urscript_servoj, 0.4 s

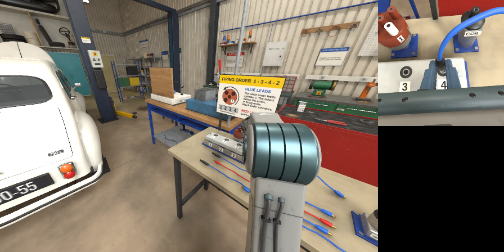R joints -3 15 -25 100 -25 28 44, 612 -253 141, 50 -49 -71, -70 -71 0, 14. Torso joints 312. Base. Camera 15 147 536, 90 -3 -43, -4 -100 0
servoj([-0.0454, 0.2568, -0.4324, 1.7398, -0.4394, 0.4850, 0.7646])
rq_move(222)
set_torso([0.312])
set_base([0.000, 0.000, 0.0000])

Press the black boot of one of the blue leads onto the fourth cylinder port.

servoj([-0.0537, 0.2788, -0.4503, 1.7655, -0.4641, 0.4387, 0.7946])
rq_move(255)
set_base([0.000, 0.000, 0.0004])
